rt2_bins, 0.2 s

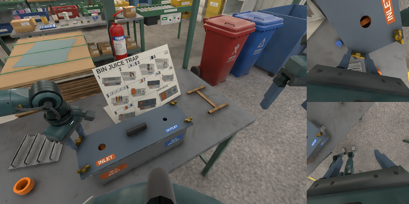R 379 -328 317, 0 -1 -100, 0 -100 1, 96. L 366 276 131, 0 0 -100, -98 18 0, 39. Base. Camera 111 3 572, 72 2 -69, 3 -100 0

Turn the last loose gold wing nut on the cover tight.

0 128 128 128 128 128 128 34 128 128 128 128 128 128 198 128 128 128
